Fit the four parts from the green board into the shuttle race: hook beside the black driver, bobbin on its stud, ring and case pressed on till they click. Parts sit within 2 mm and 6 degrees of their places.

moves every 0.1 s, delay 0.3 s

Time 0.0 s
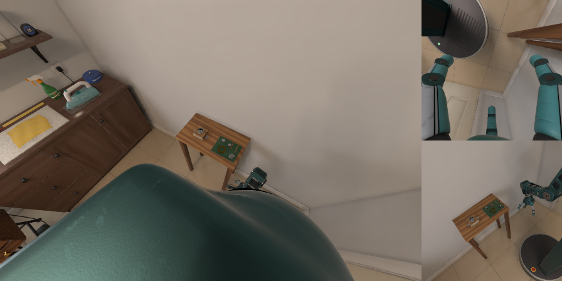C559 R546731289500600500570500571148t500416653i573542653m427542653e520647255

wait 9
R501499499501499500500
R508495495503494497500t500506500i495497500m505497500
R516490490506487494500t500512500i490494500m510494500
R526485484510479493500t500511500i490494500m510494500
R533480479512473493500t500509500i491495500m509495500
R537477477509470495500t500506500i491495500m509495500
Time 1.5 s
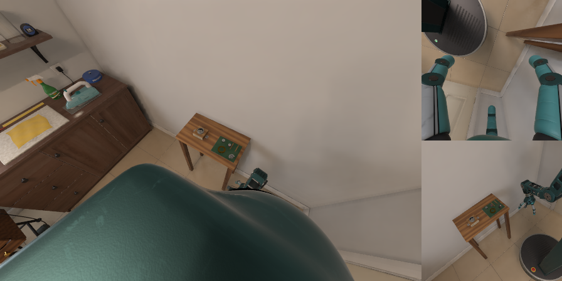C559 R550729287504600505563494577139t500422653i567539653m433539653e517648251

R539476477505469497500t500505500i491495500m509495500
R541477477501469498500t500505500i491495500m509495500
R542477477499469499500t500507500i491495500m509495500
R541476478495469499500t500508500i491495500m509495500
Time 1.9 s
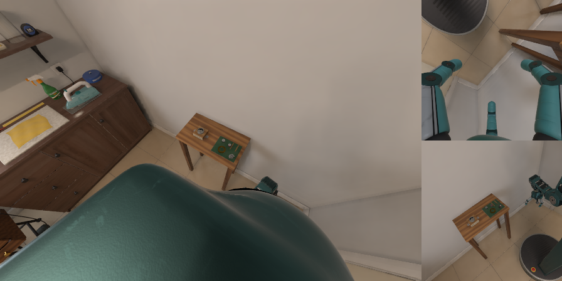C559 R564720279504598521526479594114t500433653i556532653m444532653e514649245

R539477480491470498500t500508500i490494500m510494500
R533480482488474497500t500508500i490494499m510494499
R526484486488478496500t500508500i490494494m510494494
R519488491490484496500t500508500i490494489m511494489
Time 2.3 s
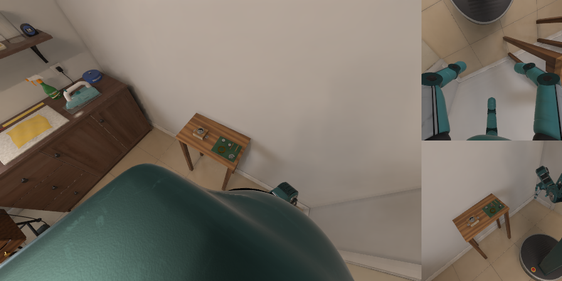C559 R581710269497599516482484597092t500441653i545526653m455526653e521648247

R513492495493490497500t500509499i490494485m510494485
R507496497497495498500t500512493i490494489m510494489
Rt500512489i490494494m509495494
Rt500511487i491495499m509495499
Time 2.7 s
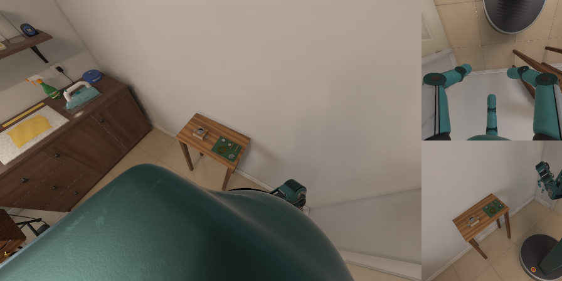C559 R590705264499600501458499591063t500452653i531518642m469518642e524647249

Rt500512490i490494500m510494500
Rt500509494i490494500m511494500
Rt500507498i495497500m505497500
Rt500505499i495497499m505497499
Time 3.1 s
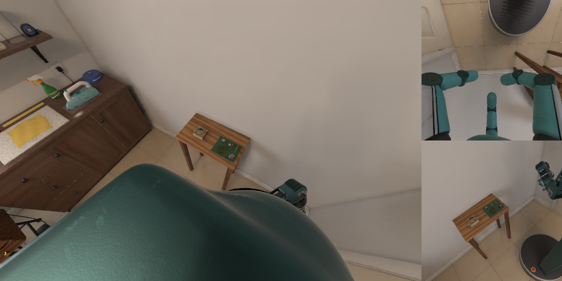C559 R590705263500600500457499590035t500468639i520511637m480511637e524647249

Rt500505500
Rt500506500i498499500
Rt500506500 B501500505
Rt500506500 B504500515
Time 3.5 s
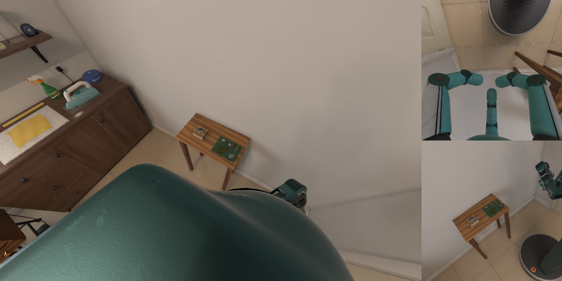C559 R590705263500600500457500590019t500476636i513507636m487507636e524647249

Rt500505500 B506500527
R500500502t500501500i499499499 B509500537
Rt500502498i496498497m504498498 B511500547
Rt500502500i499500500m500500501 B513501556
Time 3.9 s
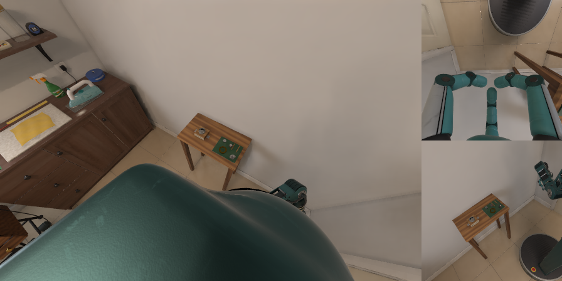C559 R590704264500600501457499590013t500483636i512507637m488507636e524647249

Rt500502499i498499499m502499499 B515501564
R500500501t500504499i496498498m504498498 B516501569
Rt500501501i502501501m498501501 B517501574
B518501579
